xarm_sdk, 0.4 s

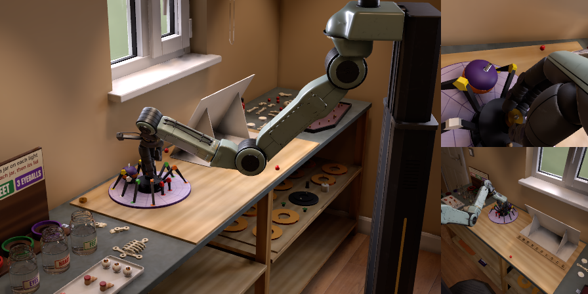R 716 -113 82, 0 0 -100, 14 -99 0, 12, tips 8 42 146, 32 69 148, 9 77 150, -14 52 67. Base. Camera 281 1857 979, 9 -92 -37, -100 -10 1
arm.set_servo_cartesian([716.4, -113.1, 82.5, 180.0, -0.1, 8.0])
arm.set_gripper_position(87)
arm.move_thumb(8.1, 41.9, 146.4)
arm.move_index(31.7, 68.9, 147.6)
arm.move_middle(8.7, 76.7, 149.8)
arm.move_ring(-14.1, 52.0, 67.2)
base.move(0.0, 0.0, 0.0)

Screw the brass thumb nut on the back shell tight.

arm.set_servo_cartesian([713.3, -114.4, 84.5, 179.9, -0.2, 3.5])
arm.set_gripper_position(0)
arm.move_thumb(33.7, 80.0, 127.6)
arm.move_index(28.4, 57.5, 142.6)
arm.move_middle(6.6, 53.4, 138.7)
arm.move_ring(-14.1, 52.1, 67.3)
base.move(-0.1, 0.0, 0.0)
